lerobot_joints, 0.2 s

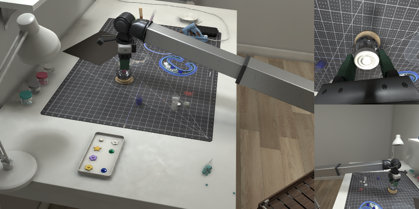R joints -34 100 355 371 0 -100 152, 971 702 88, 0 0 -100, 88 -47 0, 52. Camera -242 1447 896, 64 -50 -58, -57 -82 6
{"j1.pos": -34.2, "j2.pos": 99.7, "j3.pos": 354.5, "j4.pos": 370.7, "j5.pos": 0.0, "j6.pos": -99.8, "j7.pos": 152.4, "grip.pos": 56}

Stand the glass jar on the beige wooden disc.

{"j1.pos": -34.2, "j2.pos": 99.6, "j3.pos": 354.7, "j4.pos": 370.9, "j5.pos": 0.2, "j6.pos": -100.0, "j7.pos": 152.4, "grip.pos": 83}
